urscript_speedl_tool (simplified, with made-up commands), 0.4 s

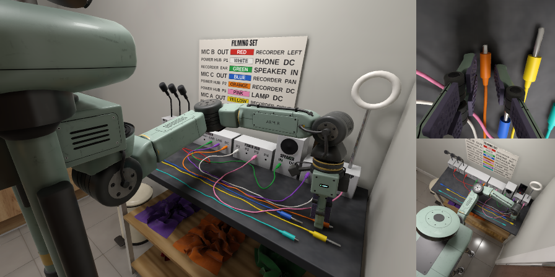R 304 381 415, 9 99 -5, -53 0 -85, 20. Base. Camera 1252, 1 37 93, 100 -3 0

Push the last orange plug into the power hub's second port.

speedl(in_tool([0.000, 0.000, 0.000, 0.00, 0.00, -0.02]), a=5)
rq_move(255)
set_base([0.000, 0.000, 0.000])
